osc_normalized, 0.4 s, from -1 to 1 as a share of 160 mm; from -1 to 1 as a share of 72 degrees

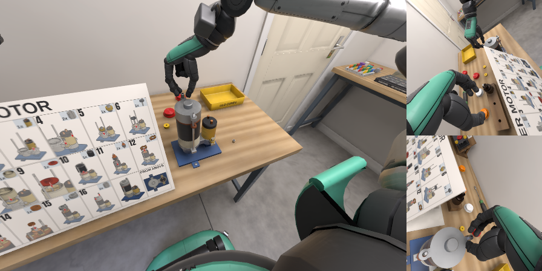R 466 -123 219, 0 -1 -100, 69 72 0, 15, tips 15 32 124, 23 62 125, 6 62 125, -10 41 65, -22 40 58. L 495 212 337, 1 0 -100, -18 98 0, 41, tips 15 -19 124, 24 -75 126, 6 -75 126, -10 -40 66, -21 -39 59. Base. Camera 137 -33 420, 60 -30 -75, -39 -92 5

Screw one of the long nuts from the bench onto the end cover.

[0.009, 0.000, -0.002, 0.004, 0.001, 0.651, 0.68, 0.000, 0.000, 0.000, 0.000, 0.000, 0.000, 0.000, 0.000, 0.000, 0.000, -0.007, 0.003, 0.004, -0.004, 0.006, 0.000, 0.000, 0.000, 0.000, 0.000, 0.000, 0.15, 0.000, 0.000, 0.000, 0.000, 0.000, 0.000, 0.000, 0.000, 0.000, 0.000, 0.000, 0.000, 0.000, 0.000, 0.000, 0.000, 0.000, 0.000]
